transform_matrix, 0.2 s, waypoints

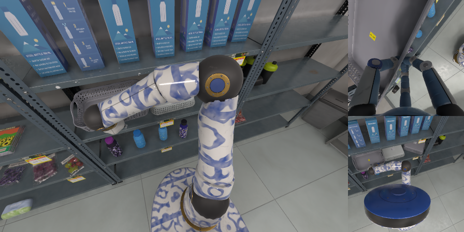R 455 252 564, 56 1 -83, -83 1 -56, 1, tips 0 -16 144, 4 -1 145, -5 0 145. Base. Camera 14 127 1062, 62 -21 -75, -32 -95 0
matrix: -0.003 -0.830 0.558 0.455 -1.000 0.008 0.007 0.252 -0.010 -0.558 -0.830 0.564; gripper: 0.001; thumb: 0.000 -0.016 0.144; index: 0.004 -0.001 0.145; middle: -0.005 0.000 0.145
base: 0.000 0.000 0.000

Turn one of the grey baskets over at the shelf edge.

matrix: 0.002 -0.827 0.563 0.454 -1.000 0.004 0.008 0.252 -0.009 -0.563 -0.826 0.565; gripper: 0.016; thumb: 0.000 0.000 0.135; index: -0.022 -0.013 0.124; middle: 0.020 -0.011 0.125
